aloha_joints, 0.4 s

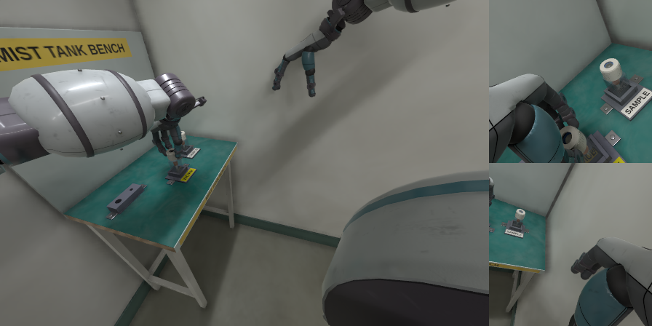R joints 59 138 -38 107 -35 39 157, 516 -658 1105, 0 0 -100, 100 0 0, 119, tips 21 -14 152, 30 130 154, 6 130 155. L joints 132 -2 -93 82 60 -91 95, 775 -272 909, 0 1 -100, -98 -19 0, 31, tips 22 -33 153, 34 -83 154, 9 -84 154. Torso joints 288. Base. Camera 232 -65 1251, 52 -60 -61, -75 -66 0
[2.308, -0.033, -1.630, 1.430, 1.044, -1.585, 1.657, 0.26, 0.022, -0.033, 0.153, 0.034, -0.083, 0.154, 0.009, -0.084, 0.154, 1.024, 2.416, -0.660, 1.872, -0.604, 0.682, 2.749, 1.00, 0.021, -0.014, 0.152, 0.030, 0.130, 0.154, 0.006, 0.130, 0.155, 0.288, 0.000, 0.000, 0.000]

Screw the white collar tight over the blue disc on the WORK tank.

[2.316, 0.138, -1.649, 1.526, 1.198, -1.064, 0.895, 0.13, 0.023, -0.049, 0.149, 0.033, -0.075, 0.153, 0.009, -0.077, 0.151, 1.024, 2.416, -0.660, 1.870, -0.604, 0.683, 2.748, 1.00, 0.021, -0.014, 0.152, 0.030, 0.130, 0.154, 0.006, 0.130, 0.155, 0.287, 0.000, 0.000, 0.000]
